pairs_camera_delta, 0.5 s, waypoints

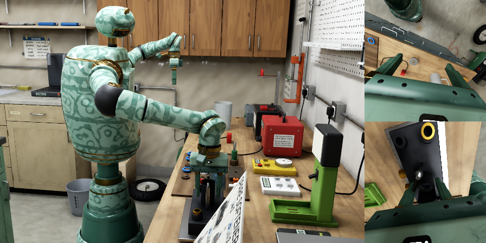R 79 215 1033, -1 97 24, -100 -3 9, 50. L -44 -218 1832, -1 97 24, -4 -24 97, 110. Base. Camera 542, 1 -97 -24

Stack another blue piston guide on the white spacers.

R: position x=+0 y=-15 z=-4 rotation rx=-0.1 ry=+0.0 rz=+0.0 grip=+1 | L: position x=+0 y=+0 z=+0 | base forward=+0 left=+0 turn_left=+0.0
